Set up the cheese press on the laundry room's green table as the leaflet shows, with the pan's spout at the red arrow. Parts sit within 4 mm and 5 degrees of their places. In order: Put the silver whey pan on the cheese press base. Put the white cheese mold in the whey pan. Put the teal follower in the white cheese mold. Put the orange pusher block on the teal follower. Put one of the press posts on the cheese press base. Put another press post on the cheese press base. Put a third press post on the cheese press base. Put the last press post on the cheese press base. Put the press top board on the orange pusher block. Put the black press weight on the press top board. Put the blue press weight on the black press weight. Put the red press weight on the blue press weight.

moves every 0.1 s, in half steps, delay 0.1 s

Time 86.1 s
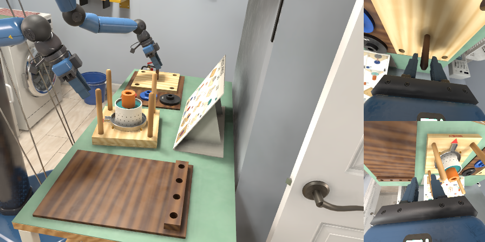C531 R433609463549586512477499597034e326567470 L482642624550586495510500600034e387575585

L501500502501500502466
hold
hold
hold
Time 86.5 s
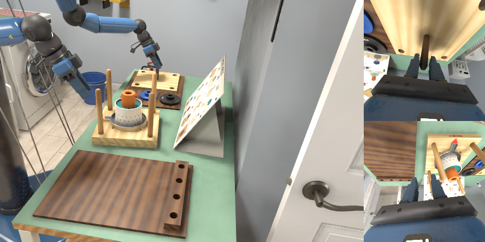C531 R433609463549587512477500597034e326567469 L482642624549587495510500600020e387575585

hold
hold
hold
hold
L500472500
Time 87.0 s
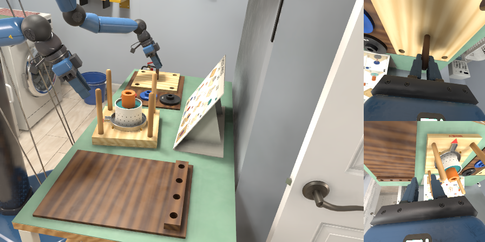C531 R433609463549587512477500597034e326567469 L482643624549587495510500600018e387575585

L500444500
L503412501501500497500
L499392498
L499382496
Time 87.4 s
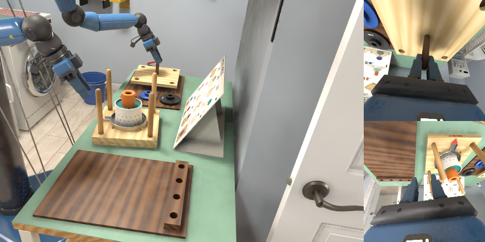C531 R433609463549587512477500597034e326567469 L482635624549587495509500600018e386575584

L500386488
L498396468
L493408445501498497500
L489422424
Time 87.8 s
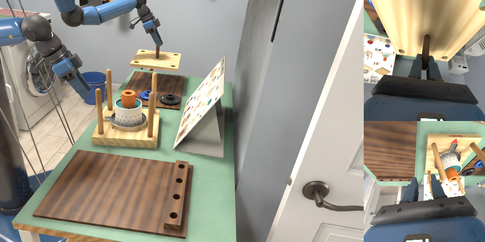C531 R433609463549587512477500597034e326567469 L481609621549587495509500600018e386575583

L487434411
L486446402499500498500
L486456397499498498500
L486462397
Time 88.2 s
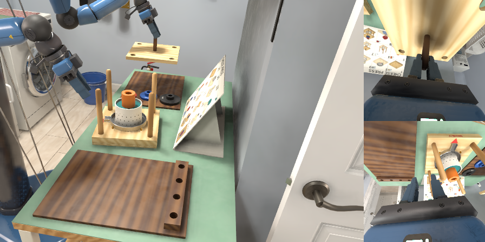C531 R433609463549587512477500597034e326567469 L478595602549587496508500600018e382577577

L484466396
L483472394499500498500
L483474394500498500500
L482476392500498500500
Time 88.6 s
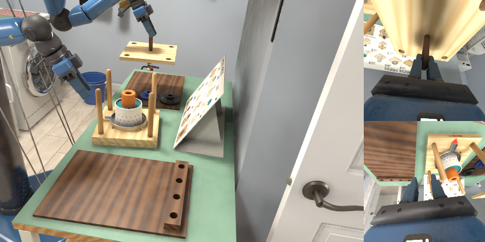C531 R433609463549587512477500597034e326567469 L475589580550587497506500600018e377578571

L484478391
L485480393499500498500
L483480394
L483480394499500498500
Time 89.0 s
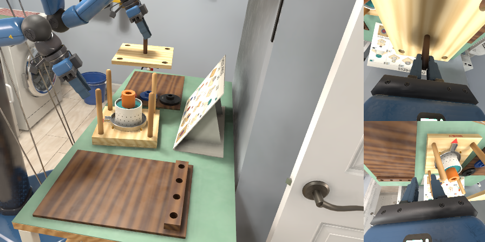C531 R433609463549587512477500597034e326567469 L471585556550587499504499600018e376578567

L483480394
L483480394498498501500
L483480394
L483480394
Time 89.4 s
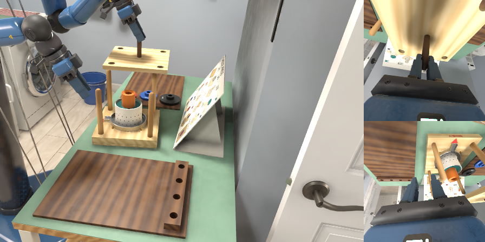C531 R433609463549587512477500597034e326567469 L468581533550587499502500600018e380577561

L482484395499500498500
L483498401499498498500
L485516414
L490532444
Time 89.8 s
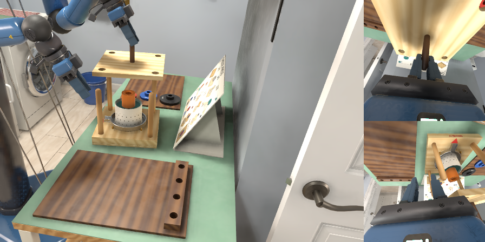C531 R433609463549587512477500597034e326567469 L465579512550587500501500600018e384575551

L495536477
L496524498
hold
L499496503
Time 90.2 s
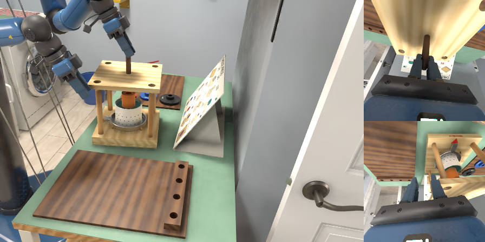C531 R433609463549587512477500597034e326567469 L463587502550587500501500600018e383575550

hold
hold
hold
hold
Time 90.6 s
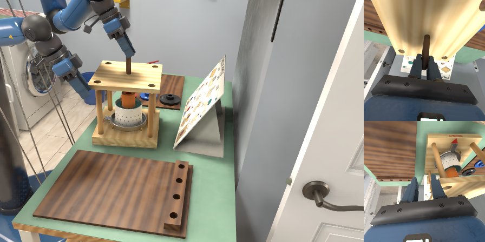C531 R433609463549587512477500597034e326567469 L463587502550587499501500600018e383575550

L499494498
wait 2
L498496501
hold
L498504501
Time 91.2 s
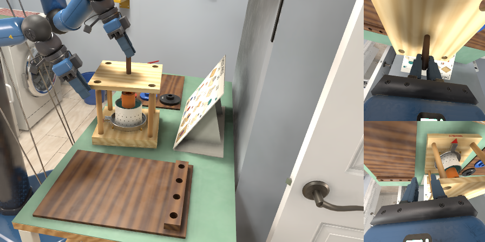C531 R433609463549587512477500597034e326567469 L463586502550587499501500600018e383575550

L498516501500498500500
L498526501
L498526501
L496532501
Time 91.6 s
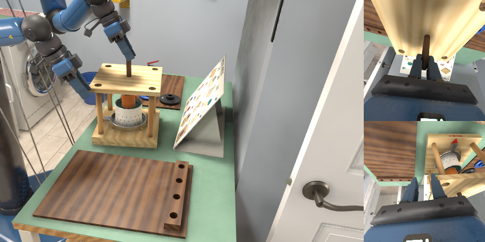C531 R433609463549587512477500597034e326567469 L463590502550587500500500600018e382575551

L497540499
L497542499
L498530501
L498516501
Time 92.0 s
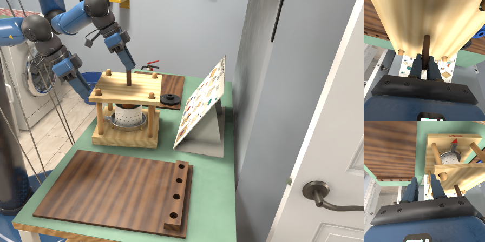C531 R433609463549587512477500597034e326567469 L463600502550587500500500600018e379576554

hold
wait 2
L498500501500500500514
hold
hold
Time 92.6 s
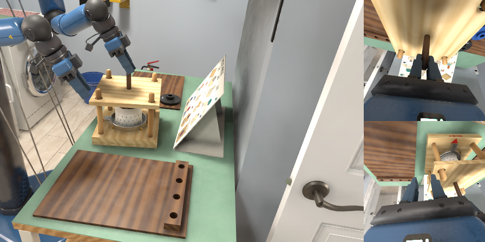C531 R433609463549587512477500597034e326567469 L463602502550587500500500600018e379577554

hold
hold
hold
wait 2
R512498492497500507500 L499476498
